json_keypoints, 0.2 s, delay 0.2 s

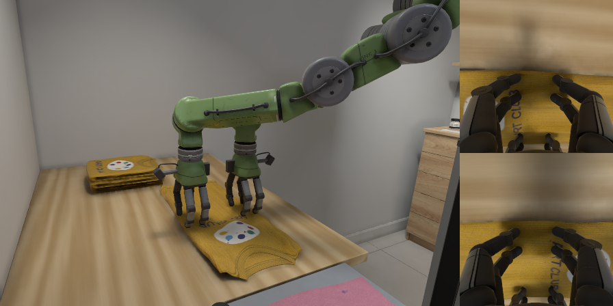R 505 158 26, -1 0 -100, -71 70 1, 51, tips 18 -33 146, 18 34 147, -18 34 146, -18 -33 147. L 614 265 27, 1 0 -100, 71 -70 0, 50, tips 18 33 146, 18 -33 147, -18 -34 146, -18 33 146. Base. Camera 308 901 379, 30 -92 -26, -95 -31 3
{"right": {"points": [506.5, 157.5, 146.4, 530.6, 132.6, 26.2, 480.2, 182.6, 26.7], "thumb": [18.2, -33.5, 146.4], "index": [18.4, 33.5, 146.5], "middle": [-18.4, 33.7, 146.3], "ring": [-18.4, -33.4, 146.6]}, "left": {"points": [613.2, 265.4, 146.6, 638.8, 240.7, 26.7, 588.9, 290.0, 26.4], "thumb": [18.4, 33.2, 146.5], "index": [18.4, -33.0, 146.6], "middle": [-18.4, -33.8, 146.3], "ring": [-18.4, 33.4, 146.4]}, "base": [0.0, 0.0, 0.000]}

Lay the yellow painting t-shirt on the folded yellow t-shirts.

{"right": {"points": [506.8, 158.3, 143.1, 530.9, 133.4, 22.8, 480.5, 183.4, 23.3], "thumb": [18.2, -33.3, 146.3], "index": [18.4, 33.3, 146.6], "middle": [-18.4, 33.3, 146.2], "ring": [-18.4, -33.4, 146.5]}, "left": {"points": [613.4, 265.6, 144.2, 638.9, 241.0, 24.3, 589.1, 290.1, 24.1], "thumb": [18.4, 33.0, 146.5], "index": [18.4, -32.9, 146.7], "middle": [-18.4, -33.5, 146.2], "ring": [-18.4, 33.5, 146.3]}, "base": [0.1, -0.2, 0.000]}
